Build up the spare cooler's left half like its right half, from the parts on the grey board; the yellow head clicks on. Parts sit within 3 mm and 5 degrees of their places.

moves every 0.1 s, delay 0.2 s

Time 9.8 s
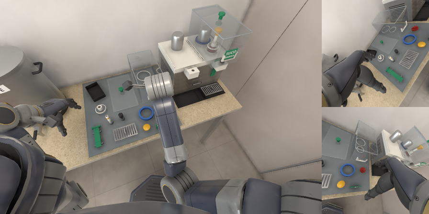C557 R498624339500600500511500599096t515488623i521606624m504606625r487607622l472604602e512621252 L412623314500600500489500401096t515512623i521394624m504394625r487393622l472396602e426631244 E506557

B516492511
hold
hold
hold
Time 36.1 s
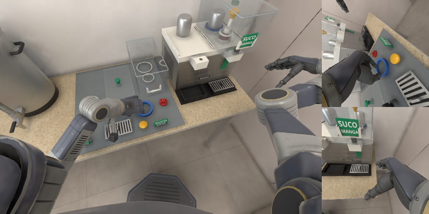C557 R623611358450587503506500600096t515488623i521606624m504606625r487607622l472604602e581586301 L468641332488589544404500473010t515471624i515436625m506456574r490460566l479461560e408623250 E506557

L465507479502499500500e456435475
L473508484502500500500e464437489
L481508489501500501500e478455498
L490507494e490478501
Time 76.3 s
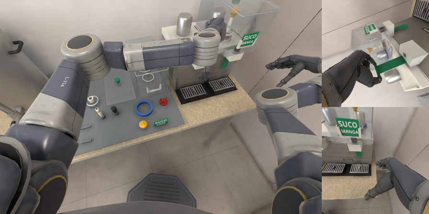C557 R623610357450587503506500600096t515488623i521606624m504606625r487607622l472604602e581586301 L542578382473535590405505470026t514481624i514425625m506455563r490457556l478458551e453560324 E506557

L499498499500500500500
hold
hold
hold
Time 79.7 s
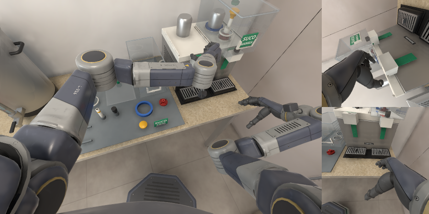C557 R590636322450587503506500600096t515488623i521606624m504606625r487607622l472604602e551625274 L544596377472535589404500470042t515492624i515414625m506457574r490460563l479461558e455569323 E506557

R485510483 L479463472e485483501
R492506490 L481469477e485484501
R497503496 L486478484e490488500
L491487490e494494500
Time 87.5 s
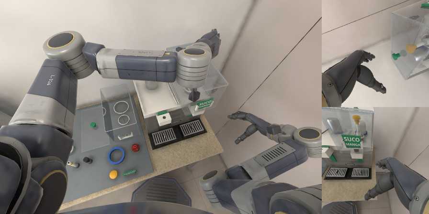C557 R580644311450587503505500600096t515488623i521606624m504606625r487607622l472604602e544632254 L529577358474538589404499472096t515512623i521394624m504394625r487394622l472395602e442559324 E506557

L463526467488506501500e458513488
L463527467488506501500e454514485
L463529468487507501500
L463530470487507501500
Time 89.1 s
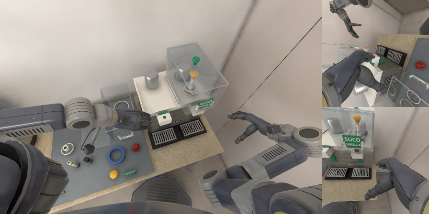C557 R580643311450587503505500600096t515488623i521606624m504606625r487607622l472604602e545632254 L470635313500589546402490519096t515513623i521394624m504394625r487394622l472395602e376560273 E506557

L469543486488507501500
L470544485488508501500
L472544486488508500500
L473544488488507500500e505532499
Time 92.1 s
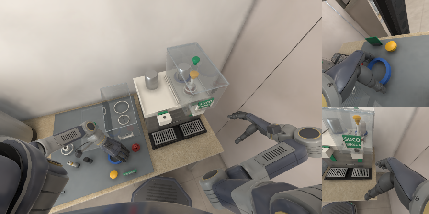C557 R580643311450587503505500600096t515488623i521606624m504606625r487607622l472604602e545632254 L437703299502600499412503547096t515512623i521395624m504394625r487394622l472397603e388602266 E506557

Lm500505500r500504500
Lt500500501i500499500m500505500r500504500l500503501
Lm500505500r500504500l500504502
Lt500490501i500504501m499500500r500505500l500505502
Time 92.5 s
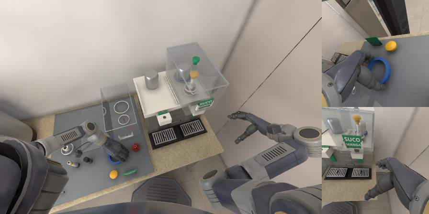C557 R580643311450587503505500600096t515488623i521606624m504606625r487607622l472604602e545632254 L437703299502600499412503547090t515506624i521400625m504401625r487400622l472399604e388602266 E506557

Lt501480501i500510501m500501500
Lt501473501i500513502m500505501
Li500515502m500508500
hold
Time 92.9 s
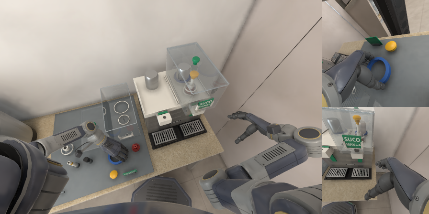C557 R580643311450587503505500600096t515488623i521606624m504606625r487607622l472604602e545632254 L437703299502600499412503547088t515503625i521400625m504400625r487406622l472405607e388602266 E506557

hold
hold
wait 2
L502500499
hold
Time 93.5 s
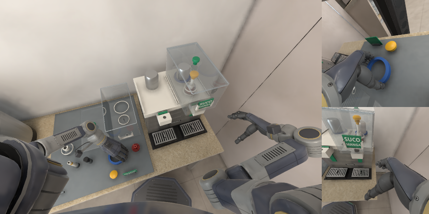C557 R580643311450587503505500600096t515488623i521606624m504606625r487607622l472604602e545632254 L437703299502600499412503547087t515502625i521400625m504400625r487406622l472405607e388602266 E506557

hold
L501498499
L501494499500499500500t500477500m501508500
L502488499500498500500
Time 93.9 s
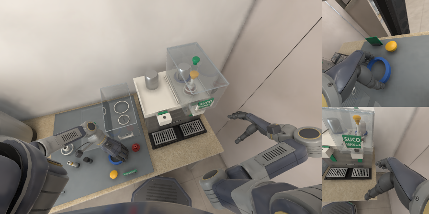C557 R580643311450587503505500600096t515488623i521606624m504606625r487607622l472604602e545632254 L438703299502600499412503547087t515502625i521400625m504400625r487406622l472405607e388602266 E506557

L507477498500495500500
L512465498500491500500
L516455500500487500500e484476488
L518450503500484500500e484472489
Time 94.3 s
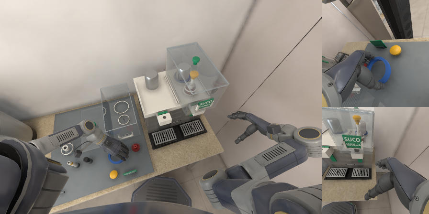C557 R580643311450587503505500600096t515488623i521606624m504606625r487607622l472604602e545632254 L440696298503600499409503542087t515502624i521400625m504400625r487406622l472405607e386599263 E506557

L519449507500483500500e487474490
L518448511500482500500e489475493
L516448515500482500500e490475497
L515450518500483500500e492476502
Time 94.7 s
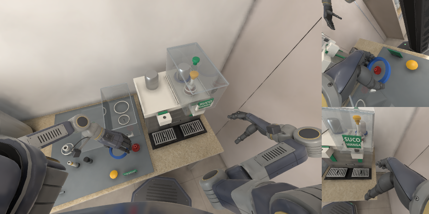C557 R580643311450587503505500600096t515488623i521606624m504606625r487607622l472604602e545632254 L447674301502600499402502519087t515502624i521400625m505400625r487406622l472405607e379588259 E506557

L514451522500483500500e494476507
L514452525500482500500e496477511
L514454528500482499500e497474516
L514457530500482499500
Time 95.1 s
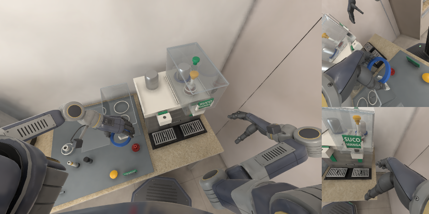C557 R580643311450587503505500600096t515488623i521606624m504606625r487607622l472604602e545632254 L454652310502600500400502492087t515502624i521400625m505400625r487406622l472405607e376577259 E506557

L515459534500482500500
L515462537500483500500
L516465539500483500500e509474534
L517469542500482500500t501478501i498515502m500508501e513472536
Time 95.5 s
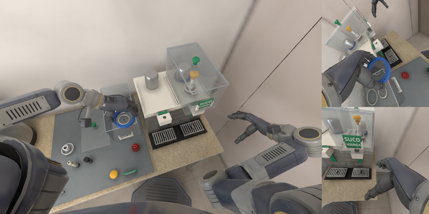C557 R580643311450587503505500600096t515488623i521606624m504606625r487607622l472604602e545632254 L460633324502600501406502466087t515502624i521400625m505400625r487406622l472405607e375565268 E506557

L519473544500482500500e517473538
L520476545500482500500e521477538
L522481547501482500500e526479539
L524488547501482500500e530484539
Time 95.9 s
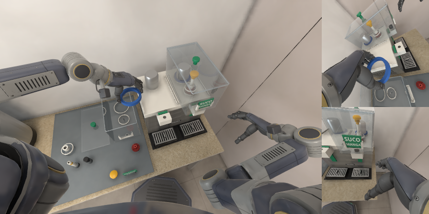C557 R580643311450587503505500600096t515488623i521606624m504606625r487607622l472604602e545633254 L468620344501600501418502443087t515502624i520400625m504401625r487406622l472405607e381553284 E506557

L525494547501482500500e535489539
L525500546500482500500e537495537
L525507542500483500500e538501534
L523511536501485500500e536506529
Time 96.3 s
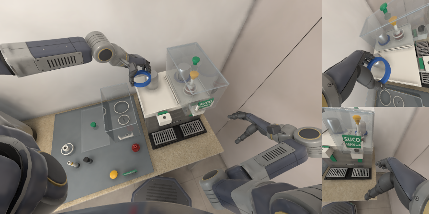C557 R580643311450587503505500600096t515488623i521606624m504606625r487607622l472604602e545632254 L479616365501600501436502423087t515503624i520400625m504401625r487406622l472405607e395546301 E506557

L516512524501490500500e527507520
L508510513501494500500e517507512
L502506505
L500502500500499500500
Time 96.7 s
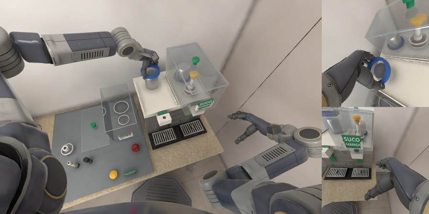C557 R580643311450587503505500600096t515488623i521606624m504606625r487607622l472604602e545632253 L488620378501600502452502412087t515503624i520400625m504401626r487406622l472405607e409547313 E506557

hold
hold
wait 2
L499500498
hold
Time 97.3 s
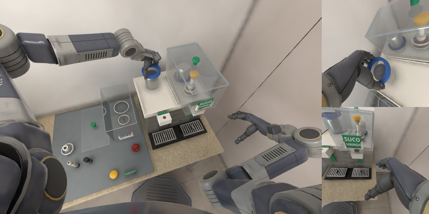C557 R580643311450587503505500600096t515488623i521606624m504606625r487607622l472604602e545632254 L488621380501600502453502412087t515503624i520400625m504401626r487406622l472405607e411548314 E506557

L499499498
hold
hold
hold
L500501499
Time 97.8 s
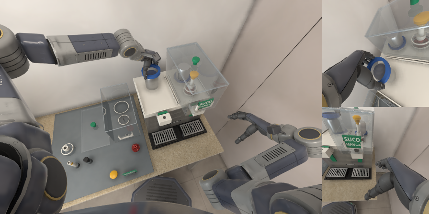C557 R580643311450587503505500600096t515488623i521606624m504606625r487607622l472604602e545632254 L488621379501600502453502412087t515503624i520400625m504401626r487406622l472405607e411548314 E506557

L500503499501500501500
L500507499
L500510498
L500515499
L500519499
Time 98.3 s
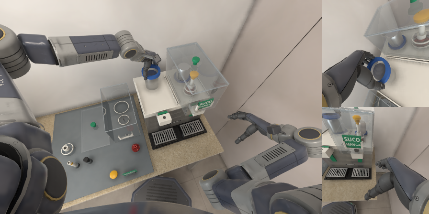C557 R580643311450587503505500600096t515488623i521606624m504606625r487607622l472604602e545632254 L488623380500600503453502412087t515503624i520400625m504401626r487406622l472405607e412549314 E506557

L500524498e505512504
L500527498
L500525499
L500521499
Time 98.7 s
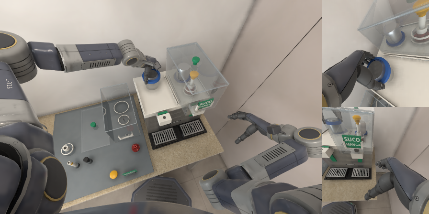C557 R580643311450587503505500600096t515488623i521606624m504606625r487607622l472604602e545632254 L488632379500600502453502412087t515503624i520400625m504401626r487406622l472405607e413554315 E506557

L500513499
L499506499
L499503498
hold
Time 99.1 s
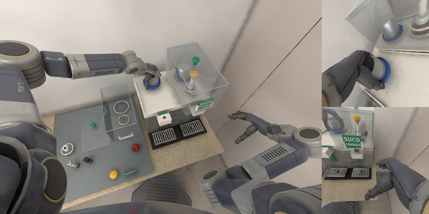C557 R580643311450587503505500600096t515488623i521606624m504606625r487607622l472604602e545632254 L488641380500600503453502412087t515503624i520401625m504401626r487406622l472405607e414560316 E506557

L499501498500500501500
hold
hold
L499501498t501483501i500511502m500505500l500501501
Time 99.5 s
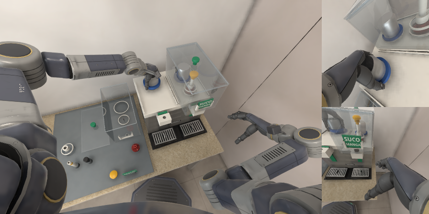C557 R580643311450587503505500600096t515488623i521606624m504606625r487607622l472604602e545632254 L488641380500600503453502412087t515503624i520401625m504401626r487406622l472405607e414560316 E506557

Lt500494501i500504501m500502500l500500501
Lt500501500i500499500m500499500r500499500l500499500
Lt500502500i500498500m500498500r500497500l500498499
Lt500503500i500497500m500497500r500496500l500496498
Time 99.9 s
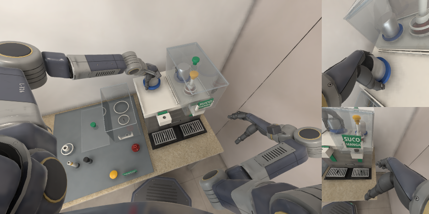C557 R580643311450587503505500600096t515488623i521606624m504606625r487607622l472604602e545632254 L488641380499600503453502412089t515504624i521400625m504401625r487406622l472405607e414560316 E506557

Lt500503500i500497500m500496500r500495500l500495498
Lt501506499i500497499m500495500r500492500l500492496
Lt501505499m500497500r500492500l500492496
Lt501503499l500495497
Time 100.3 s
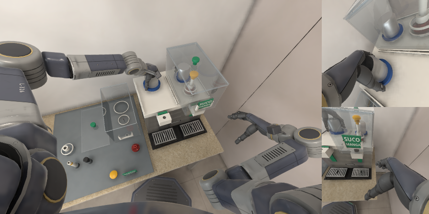C557 R580643311450587503505500600096t515488623i521606624m504606625r487607622l472604602e545632254 L488641380499600503453502412096t514509624i521392623m504397626r487401622l472402606e414560316 E506557

Li500503501l500498499
Lt501498500
Li500502501
Lt500498501i500502501
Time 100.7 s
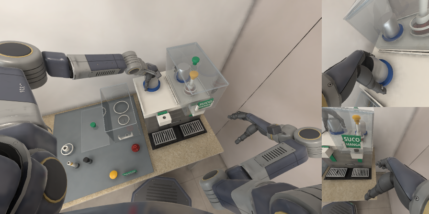C557 R580643310450587503505500600096t515488623i521606624m504606625r487607622l472604602e545632253 L488641380499600503453502412096t515514622i521393624m504395626r487394622l472396603e414560316 E506557

Lt500497501
L498500497t500496501l500501500
L498496497t501495501
L498490497t500493503m500504500r500503500l500502501
L498477497t499496502i500502501m500511500r500511500l500507504e497485498
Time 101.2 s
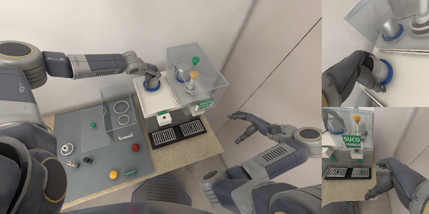C557 R580643310450587503505500600096t515488623i521606624m504606625r487607622l472604602e545632253 L488641380499600502453502412096t515510623i521393624m504395626r487394622l472397603e414560316 E506557

L497464498501499499500t499498501m500511500r500511500e496478497
L491460501502497499500t500501500i500499500m500511500r500511500e491477493
L482466504502494500500m500512500r500511500l500507503e489479491
L469478507504490499500t500502500m500512500r500511500l500508503e484487488
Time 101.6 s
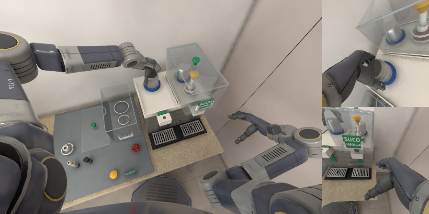C557 R580643311450587503505500600096t515488623i521606624m504606625r487607622l472604602e545632253 L487630380500600503454503411090t515506625i521395625m504405626r487405622l472403606e412554315 E506557

L457492509506487499500m500512500r500511500l500509502e480496486
L449504508507484499500t500501500m500512500r500512500l500513501e477505484
L447511506507483499500t500497501i500506502m500500499r500496500l500502500e476513483
L450519502507483499500t500487502i499512503m500500499r500494500l500497500e478522484
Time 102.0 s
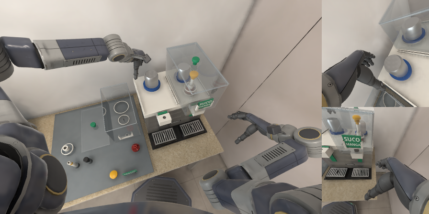C557 R580643311450587503505500600096t515488623i521606624m504606625r487607622l472604602e545632254 L472622384499599510470510405085t515508624i521394624m504420626r487419622l472413609e405547310 E506557

Re500499501 L454526500507483499500t500494500i500510501m500505500r500506499l500504500e480532484
L458533499508483499500t500493499i500510499m500504500l501511500e485540485
L460537501508483500500t500496498i500507498m500504500r500510500
L462538504508483500500t500492499i500509499m500503500l500503500
